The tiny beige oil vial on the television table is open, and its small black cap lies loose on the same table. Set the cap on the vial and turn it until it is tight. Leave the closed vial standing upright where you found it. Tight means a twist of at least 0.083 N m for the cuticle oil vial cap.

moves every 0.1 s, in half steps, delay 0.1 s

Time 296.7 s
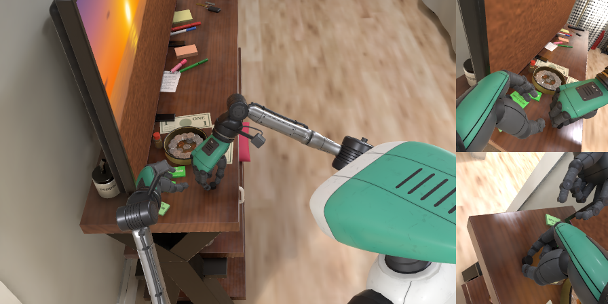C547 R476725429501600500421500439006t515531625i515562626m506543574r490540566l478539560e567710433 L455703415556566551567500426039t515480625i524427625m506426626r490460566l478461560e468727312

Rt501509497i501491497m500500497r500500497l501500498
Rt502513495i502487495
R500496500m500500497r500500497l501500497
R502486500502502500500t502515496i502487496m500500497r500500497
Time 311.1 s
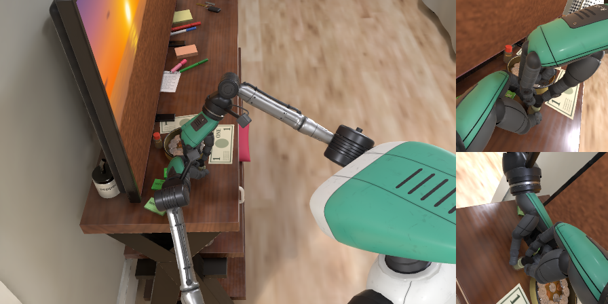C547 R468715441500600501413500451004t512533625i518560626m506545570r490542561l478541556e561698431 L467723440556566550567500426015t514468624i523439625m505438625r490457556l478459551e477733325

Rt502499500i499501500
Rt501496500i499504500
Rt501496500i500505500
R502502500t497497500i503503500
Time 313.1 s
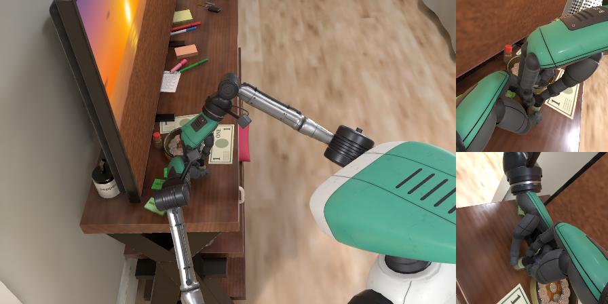C547 R468716441500600501413500451003t508534624i518559626m506545570r490542561l478541556e561699431 L468723440556566550567500426015t515468624i523438625m505438625r490457556l478459551e477733326

Rt506496500i499504500
Rt506494500i499506500
Rt501496500i501503499
R500500500t493499500i506501500
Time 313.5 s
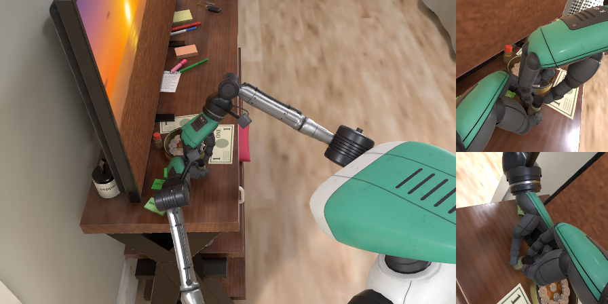C547 R468716441500600501412500452008t516531624i515563626m506545570r490542561l478541556e561699431 L467723440556566550567500426015t515469624i523439625m505438625r490457556l478459551e477733325

Rt488503500i511497500
Rt487507500i512494500
Rt492508500i507493500
Rt501510499i500491498
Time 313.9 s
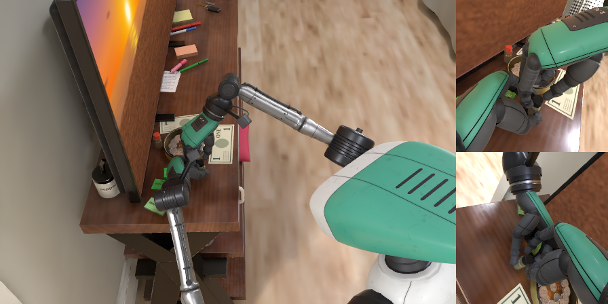C547 R468716441500600501412500452007t505531625i526562626m506545570r490542561l478541556e561699431 L467723440556566550567500426015t515469624i523439625m505438625r490457556l478459551e477733325

Rt509512499i495487497
Rt511513498i493486496
Rt512507499i495490497
Ri495491496
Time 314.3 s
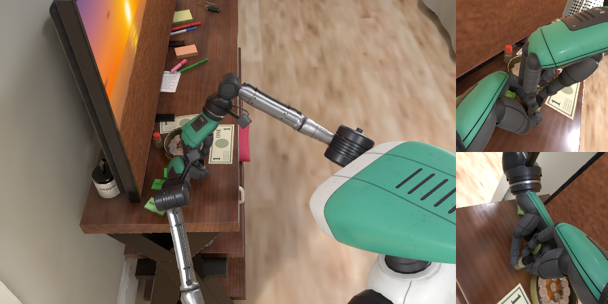C547 R468716441500600501412500452000t505538625i526556626m506545570r490542561l478541556e561699431 L467723440556566550567500426015t515469624i523439625m505438625r490457556l478459551e477733325

Rt512508498
Rt512509497i495490495
Rt512510497
Rt513511496i495489495
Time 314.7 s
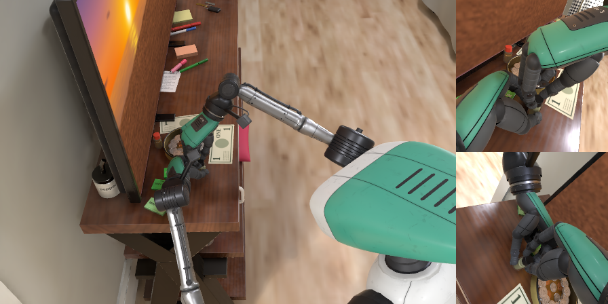C547 R468716441500600501413500452000t505537625i524557626m506545570r490542561l478541556e561699431 L467723440556566550567500426015t515468624i523439625m505438625r490457556l478459551e477733325

hold
Rt512513496i497488496
Lt502475490i498518493
Rt501509497i499492497
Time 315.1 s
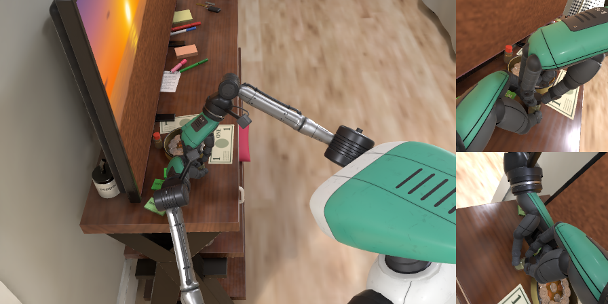C547 R468716441500600500413500451001t512535624i519558625m506545570r490542561l478541556e561699431 L467723440556566550567500426015t516467624i523436626m505437625r490457556l478459551e477733326

Rt496497500i499503500
Rt494489501i499510501 Lt499476491i496519493
Rt495489501
hold
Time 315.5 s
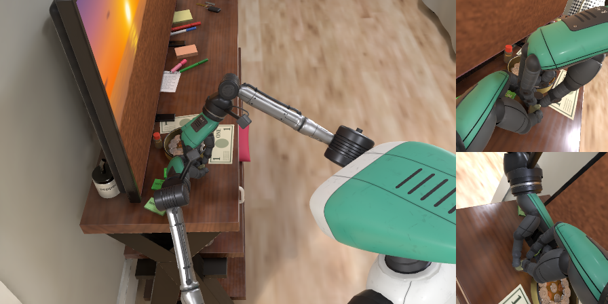C547 R468716441500600500413500451000t518538624i517557625m506545570r490542561l478541556e561699431 L467723441556566550567499426014t518466624i525436626m505437625r490457556l478459551e477733326

hold
Rt500499500
Lt502473489i498516494
Ri499500500m500500502r500499501
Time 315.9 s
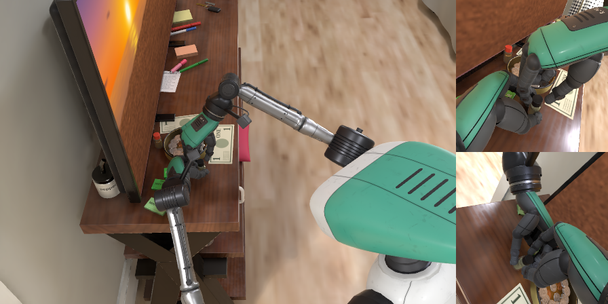C547 R468716442500600501412500452011t514528624i516565626m506545570r490542561l478541556e561699431 L467723440556566550567500426015t515468624i523438625m505438625r490457556l478459551e477733325

Rt501500500i499501500m500499504r500498504l500500502
hold
Rt501505500i500495500r500499504l501498503
R498498500t500505500i500494500
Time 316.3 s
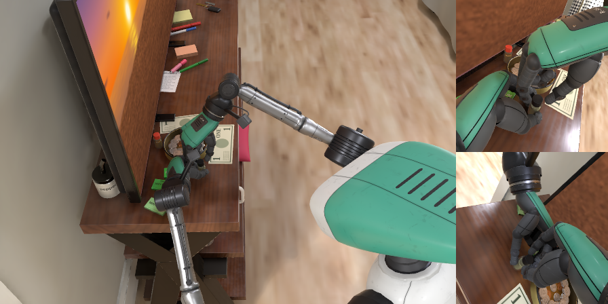C547 R468716441500600501412500452011t515528624i515565626m506544574r490540564l478541558e561699431 L467723440556566550567500426015t515468624i524439625m505438625r490457556l478459551e477733325

R498498500498500498500t500505500i500494500
Rt500502500i500499499
Rt501507498i502490497m500500499r500500499
Rt501516494i503482493m500500497r500500497l500500498
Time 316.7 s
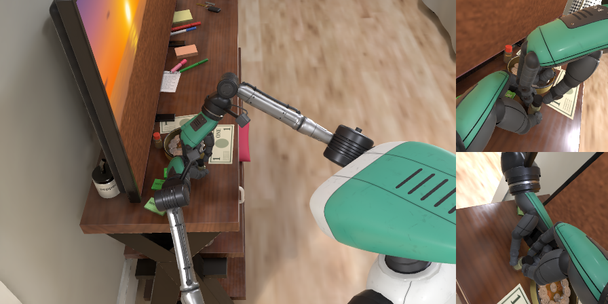C547 R468716441500600500412500452006t515531625i515562626m506544574r490540566l479539560e560698431 L467723440556566550567500426015t515468624i524438625m505438625r490457556l478459551e477733325

R500498498500506502500t502524491i504474490l501500497
R500498498500518502500i504476490m500500497r500500497
R500500500500528500500m500500497r500500497l501501497
R500500500500534498500t503523491m500500497r500500497
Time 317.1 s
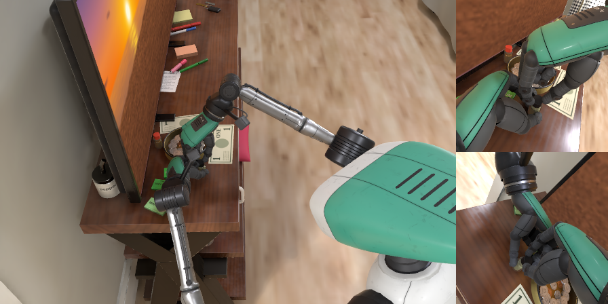C547 R468716441500600500410500457003t515533624i520559626m506544571r490540563l479539557e561700432 L467723440556566550567500426015t515468624i524439625m505438625r490457556l478459551e477733325

R502500498500534500500t504523491m500500497r500500497l500500498
R502500500500534500500t506523491m500500497r500500497l500500498
R500500500500534500500
R500500500500534500500t508523491m500500497r500501497l500501498
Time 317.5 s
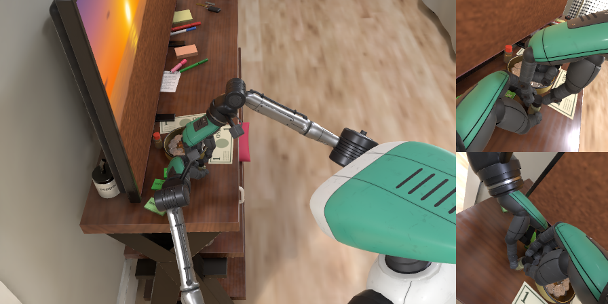C547 R468716441500600500401500485003t512534624i519559626m507544567r490540559l479539554e565704434 L467723440556566550567500426015t515468624i524439625m505438625r490457556l478459551e477733325

R500500500500530500500
Rt509521492i500478490m500500497l500501498
R500500500500504500500t510519493i500480492m500501498r499501499
Rt510516495i498483493m500501498l500501499
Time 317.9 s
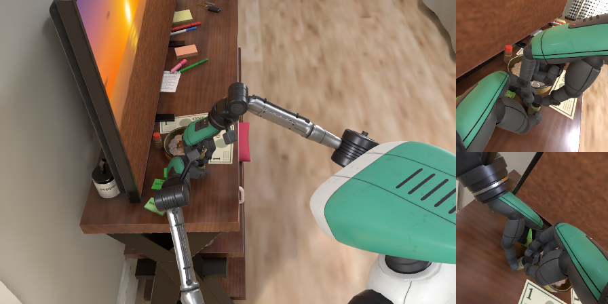C547 R468716441500600500400500502002t513534624i524558626m507544564r491541557l479540552e566705434 L467723440556566550567500426015t515468624i524439625m505438625r490457556l478459551e477733325

Rt507509498i493489496r499501499l500501499
R500500500500496500500t504506498i498492497
R500500500500488498500t501502499i503497499m500500501r501500500l500499500
R500500500500478498500t500501499i506500500
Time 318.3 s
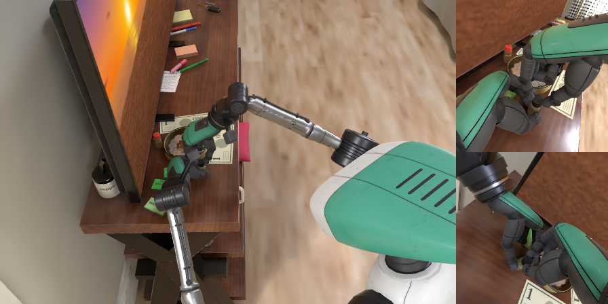C547 R468716441500600500400500499005t514532624i518559626m507545563r490542556l478542551e566705434 L468723440556566550567500426015t514468624i524439625m505438625r490457556l478459551e477733325

R500500498500470500500t500501499i504501500
R500500500500470500500t500499500i502501500
Ri502502500
R500498500500496502500t501496500i499505500m500499502r499499502l501500502
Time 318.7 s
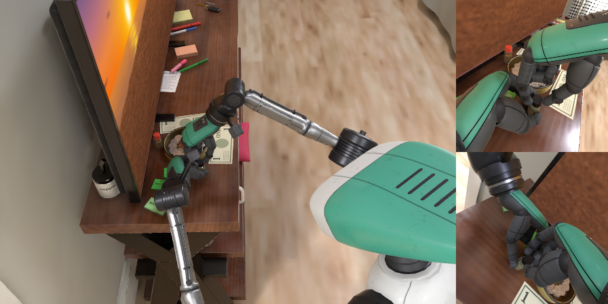C547 R468716441501600500402501481007t513531624i523561626m507545564r491541557l478540551e564703433 L467723440556566550567500426015t514468624i524439625m505438625r490457556l478459551e477733325

Rt501497500i499504500
Rt501498500i497503500m500499503r499500503
R500498500500494500500i497501500m500499505r500500504l500500502
R500498500500480500500i496500500m500500506r500500504
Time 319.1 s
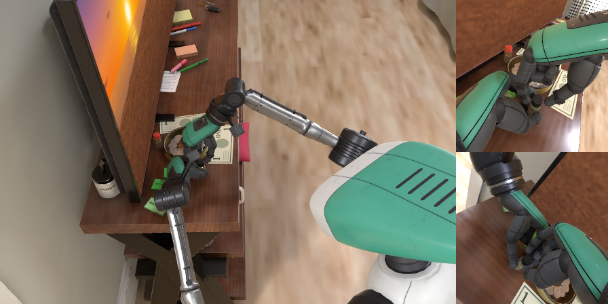C547 R468716441500600500402500479011t514528624i522565626m506544566r490541559l479540553e564703433 L467723440556566550567500426015t514468624i524439625m505438625r490457556l478459551e477733325

R500498500500468500500m500500506r500500504l500499505
R500500498500464500500i496500500m500500504r500501503
R500500498500470500500m500500503r500500502l501499504
R500498500500484500500t501500501r500500502l500500502
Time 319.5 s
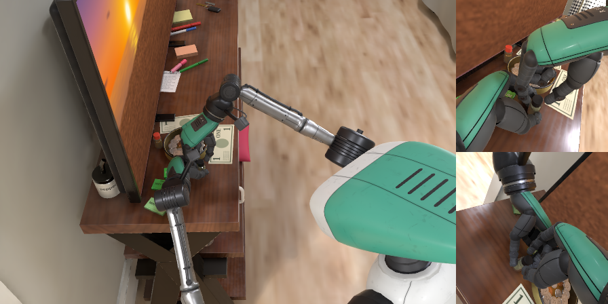C547 R468716441500600500410500457011t514528624i517566626m506543573r490541564l478539558e562700431 L467723440556566550567500426015t514468624i524439625m505438625r490457556l478459551e477733325

R502498500 Lt504473489
Ri499500499l500500501
R500500500500500500500
Rr500499501
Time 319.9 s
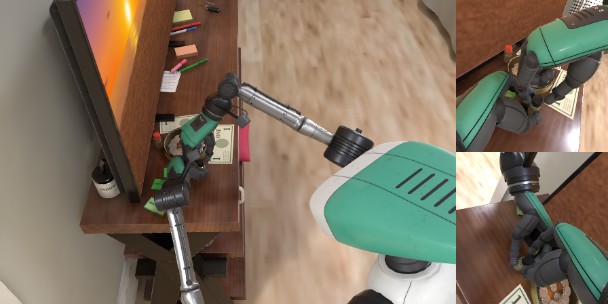C547 R468716441500600500412500453011t515528625i516565625m507543574r490541565l478539560e560699431 L467723440556566550567500426015t515468624i524439625m505438625r490457556l478459551e477733325

hold
Rt500506500i500497501
hold
Rt500506499i500496500
Rt500501500i501493500
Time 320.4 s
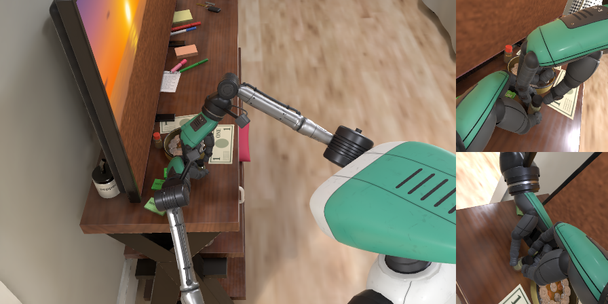C547 R468716441500600500412500453007t515531625i515564626m507543574r490540566l478539560e560699431 L467723440556566550567500426015t515468624i524439625m505438625r490457556l478459551e477733325

Rt500502499i500496499
Rt500507498i501493498m500500499r500500499l500500499
Rt501514496i501490496m500500497r500500497l501500497
Rt501518494i502486495
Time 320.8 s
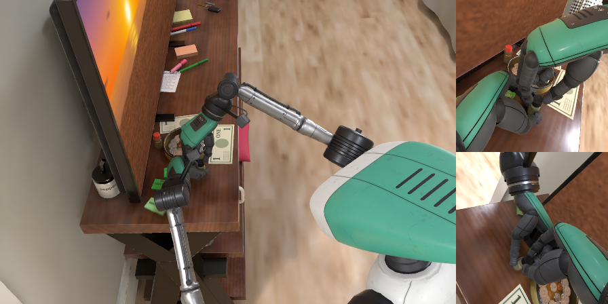C547 R468716441500600500412500453006t515532625i515561626m507543574r490540566l478539560e560699431 L467723440556566550567500426015t515468624i524439625m505438625r490457556l478459551e477733325

Rt502517495m500500497r500500497
Rt502516495m500500497r500500497l501501497
Rt502515495m500500497
Rm500500497r500500497
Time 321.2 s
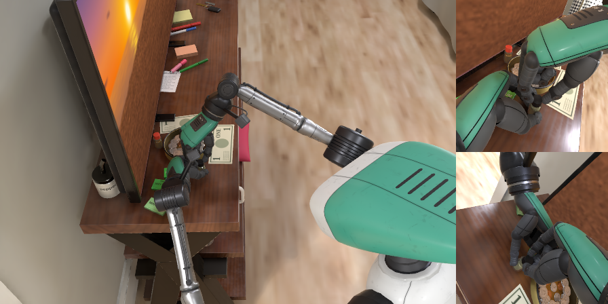C547 R468716441500600500412500453004t515533624i515561625m507544570r490540563l479539556e560699431 L467723440556566550567500426015t515468624i524439625m505438625r490457556l478459551e477733325

Rm500500497r500500497l500500498
hold
Rm500500497r500501497l500500498
hold
Rm500500497l500501498
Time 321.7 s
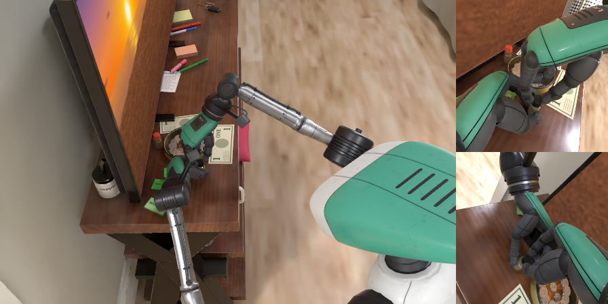C547 R468716441500600500412500453004t515533624i515561625m507544566r490540558l479540553e560699431 L467723440556566550567500426015t515468624i524439625m505438625r490457556l478459551e477733325

hold
Rm500501498r499501499
hold
hold
Rr500502499l500501500
hold
Lt505473489i497517493m501512495
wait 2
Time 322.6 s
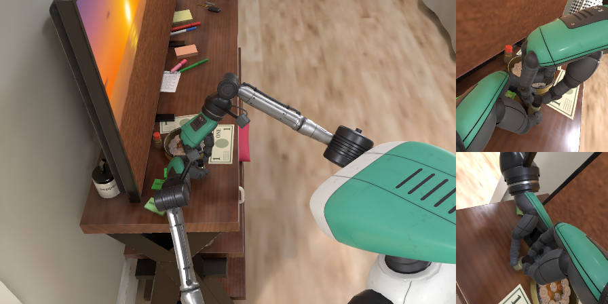C547 R468716441500600500412500453004t515533624i515561625m507545563r490543556l478542551e560699431 L467723440556566550567500426015t515468624i524439625m506438625r490457556l478459551e477733325

Rt501510497i502490497m500500501r500500501l500500501
Rt500497500i500503500m500500502r500499502
Rt499495500i501505500m500500503l500499502
Rt495497500i504504500r500499502l501499502
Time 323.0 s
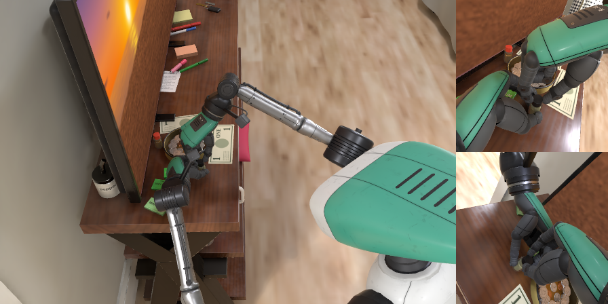C547 R468716441500600500412500453007t515532624i516562626m507545564r490542557l478542552e560699431 L467723440556566550567500426015t516468624i524439625m507438625r490457556l478459551e477733325

Rt490501500i509500500m500500502r500500502l501499502
Rt488505500i511495500m500500502r500500502
Rt491507500i509493500l500500501
Rt498508500i502492499m500500502r500500501l500500501
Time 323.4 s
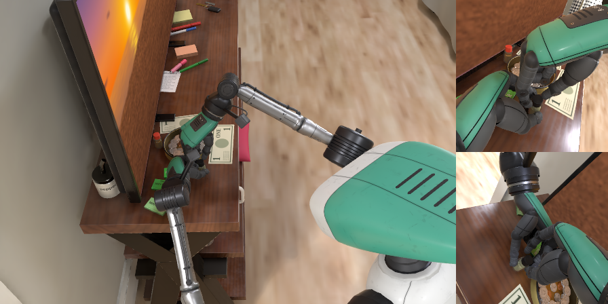C547 R468716441500600500412500453006t504532625i526562626m507545567r490542560l478541554e560699431 L467723440556566550567500426015t516468624i524439625m507438625r490457556l478459551e477733325

Rt507512499i497488497r500500501l500500501
Rt512514497i494486495
Rt513509499i495490497r500500501
Rm500500501l501500501
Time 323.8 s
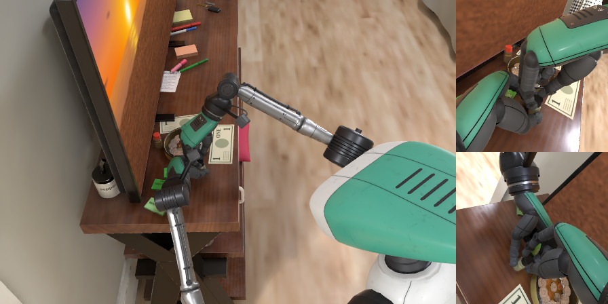C547 R468716441500600500412500453000t504539624i526556625m507545568r490542561l478541555e560699431 L467723440556566550567500426015t516468624i524439625m507438625r490457556l478459551e477733325

Rt512509498i495490496
Rt512510497
Ri495489495
Rt513512496
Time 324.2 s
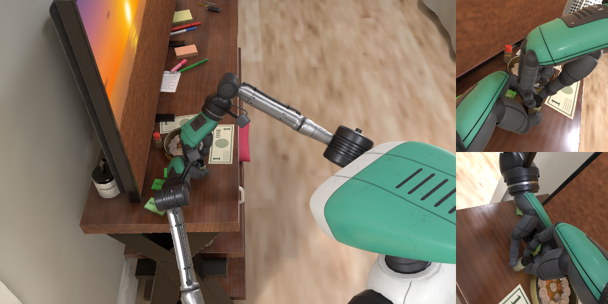C547 R468716441500600500412500453000t506537625i524557626m507545569r490542561l479540556e560698431 L468723440556566550567500426015t516468624i524439625m507438625r490457556l478459551e477733325

Ri496488495
Rt513513496
Rt513513496i498488495r500500501
Rt505497500i498503500
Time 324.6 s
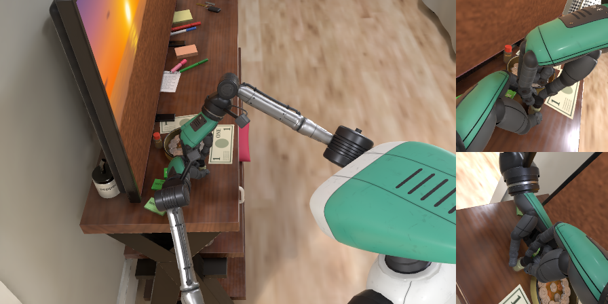C547 R468716441500600500412500453000t508536624i519558625m507545569r490542561l479540556e560698430 L468723440556566550567500426015t515469624i524440625m507438625r490457556l478459551e477733325

Rt503494500i500505500 Lt506472489i497515495m498511496
Rt502493500i501506500
Rt499496500i503503500
Rt495500500i506500500
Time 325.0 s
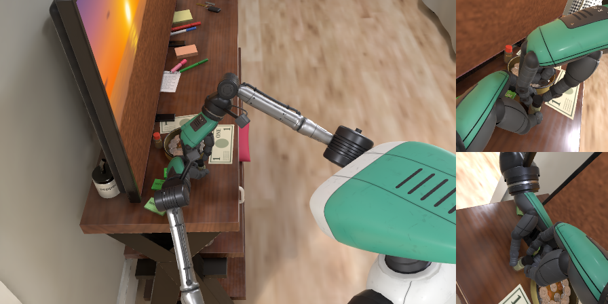C547 R468716441500600500412500453009t511531624i519564625m507545569r490542562l479541556e560698431 L467723440556566550567500426015t516469624i524439626m506438625r490457556l478459551e477733325

Rt491504500i508496500
Rt492506500i508495500
Rt497507500i504494499
Rt505510499i498490498
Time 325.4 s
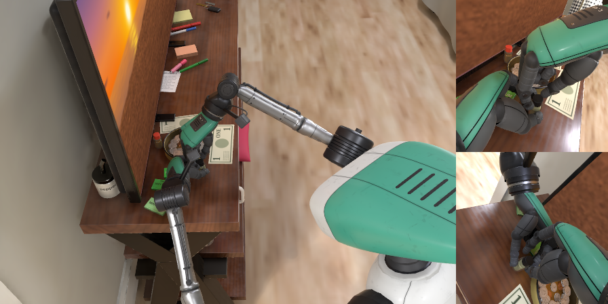C547 R468716441500600500412500453004t502534624i528560626m507545569r490542562l479541556e560699431 L467723440556566550567500426015t517469624i524439626m506439625r490457556l478459551e477733325

Rt511513498i494486496 Lt503473489i497517493
Rt512514498i494486496
Rt512509499i495491497
Rt512509499
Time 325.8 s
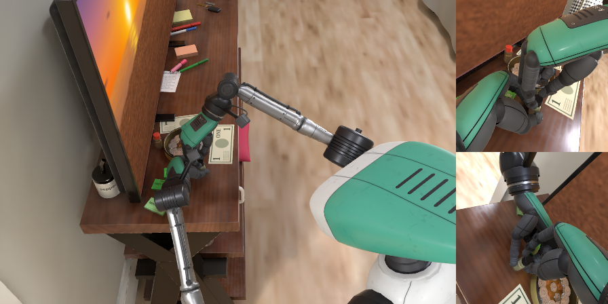C547 R468716441500600500412500453000t504538624i526555625m507545569r490542562l479541556e560698431 L467723440556566550567500426015t516469624i524439625m506439625r490457556l478459551e477733325

Rt512509498
Rt512510498
hold
Rt512511497i496490495
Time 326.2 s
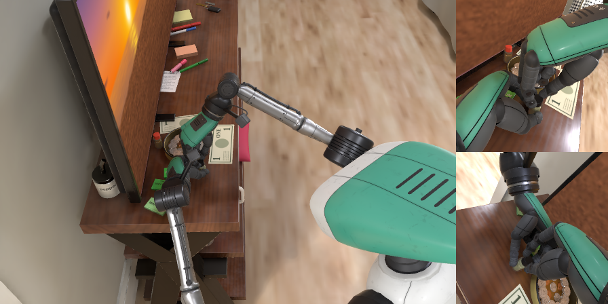C547 R468715441500600500412500453000t506537625i524557626m507545569r490542562l479541556e560698431 L467723440556566550567500426015t516469624i525439625m506439625r490457556l478459551e477733325

hold
hold
hold
Rt501498500i501503500
Rt500496500i503505500
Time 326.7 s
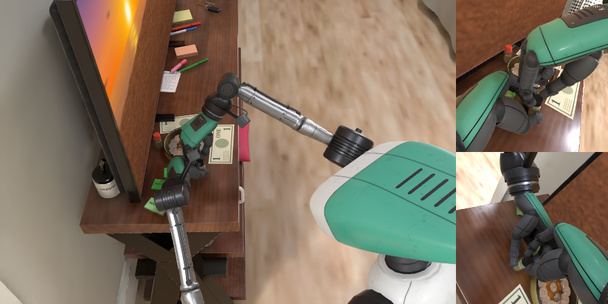C547 R468716441500600500412500453000t506536624i522557625m507545569r490542562l479541556e560698431 L467723440556566550567500426015t516468624i525439626m506438625r490457556l478459551e477733325

Rt499497500
Rt498499500i504502500
Rt496502500i504499500 Lt502473489m500511495
Rt496503500i504497500
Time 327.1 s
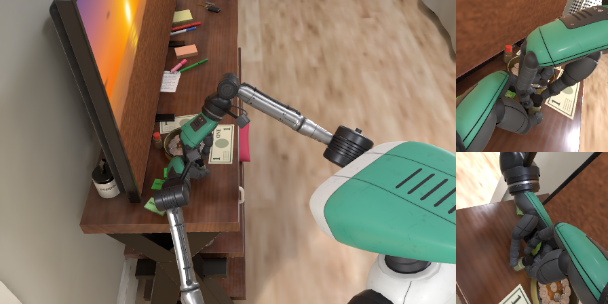C547 R468716441500600500412500453006t505532624i525562625m507545569r490542562l479541556e560699431 L467723440556566550567500426015t516468624i525439625m506438625r490457556l478459551e477733325

Rt498504500i502496500
Rt503507499i498493499
Rt509511498i494488497
Rt512514498i493486496
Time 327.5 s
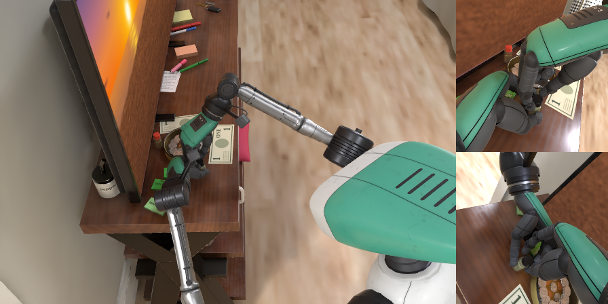C547 R468716441500600500412500453000t502537624i528558625m507545569r490542562l479541556e560699431 L467723440556566550567500426015t516468624i525439625m506438625r490457556l478459551e477733325

Rt513508499i495490497
hold
Ri497491497
Ri497490496
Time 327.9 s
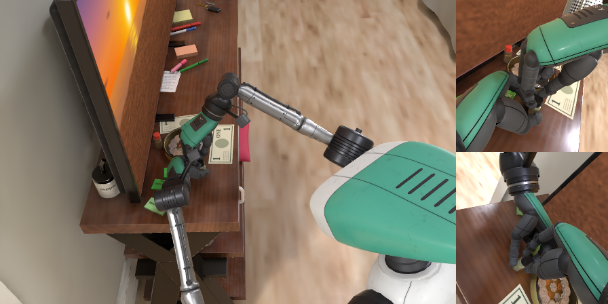C547 R468716441500600500412500453000t505538624i525557626m507545569r490542562l479541556e560698431 L468723440556566550567500426015t515469624i525439625m506438625r490457556l478459551e477733325

hold
hold
hold
hold
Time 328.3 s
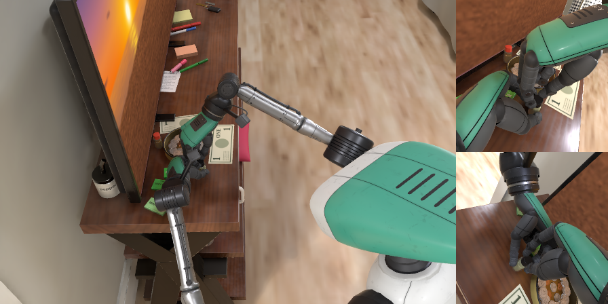C547 R468716441500600500412500453000t506537625i525557626m507545569r490542562l479541556e560698431 L468723440556566550567500426015t515469624i525439625m506438625r490457556l478459551e477733325

hold
Rt508512497i497489495
Rt502505499i499496498
Rt497498500i503503500
Rt498496500i503504500
Rt502494500i500505500
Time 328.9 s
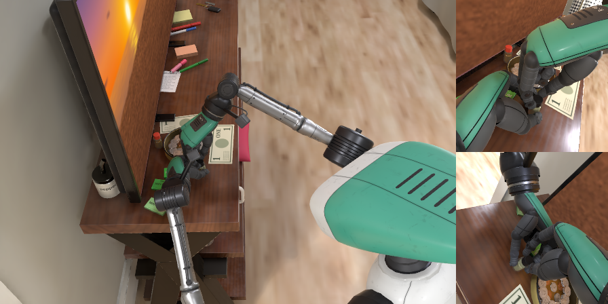C547 R468716441500600500412500453000t503537624i526558625m507545569r490542562l479541556e560699431 L467723440556566550567500426015t515469624i525439625m506438625r490457556l478459551e477733325

Rt507493500i494506500
Rt510494500i490505500
Rt501500500i499500500
Rt500501500i499500500m500500501
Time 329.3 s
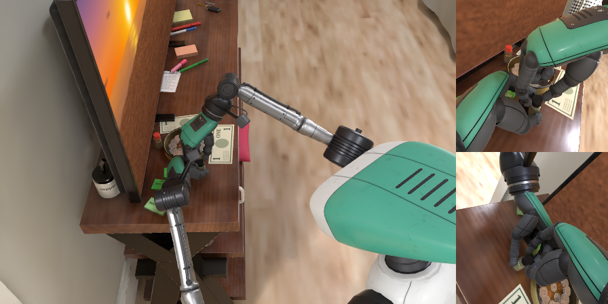C547 R468716441500600500412500453009t510530624i520565625m507545569r490542562l479541556e560699431 L467723440556566550567500426015t515469624i525439625m506438625r490457556l478459551e477733325

Rt504498500i497501500m499499504r500500502l500499502
Rm499499505l500498503
R500496500t506495500i496503500 Lt503480494i497512496m500508497
R502486500502500504500t502495500i497504500r500499501l500500502 Lt501494499i499504499m500502499
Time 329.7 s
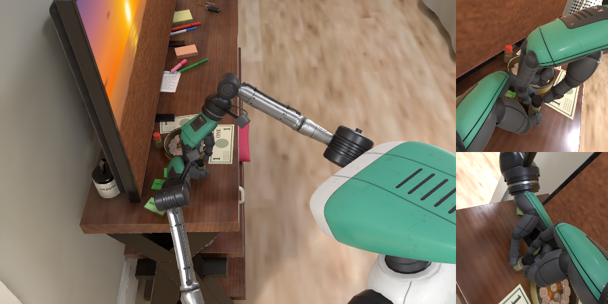C547 R468716441500600500412500453010t513530624i518565625m506544573r490542564l479539558e560699431 L467723440556566550567500426015t515469624i525439625m506438625r490457556l478459551e477733325

R502472498504500508500r500499501 Lt500501500i500499500m500499500
R504458498505500512500 Lt500501500i500499500m500498500
R506448498507500514500r500499501 Lt500501499i500498500m500498500
R508444496507500514500e517492517 Lt500502500i500498500m500498500
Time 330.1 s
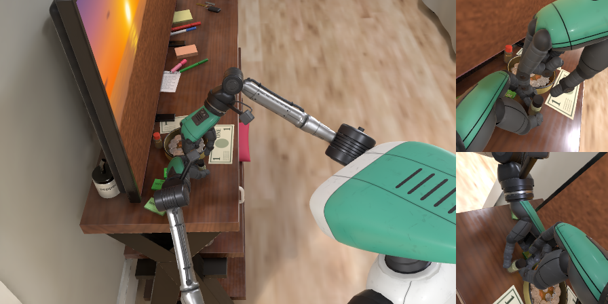C547 R468710441495600502412496453016t515525624i515569625m506544574r490541565l478539560e562698432 L467723440556566550567500426019t516471625i525437626m506437625r490457556l478459551e477733325

R510444494507500516500e519492517 Lt500505499i500493499m500494500r500501502l500501501
R518446493507500516500 Lt499511500i500488500m500489500r500502504
R525448489507500516500 L498494498r500501503l501502505
R531456485505500514500 L491486488t500506500i499494500r500501506l501501504
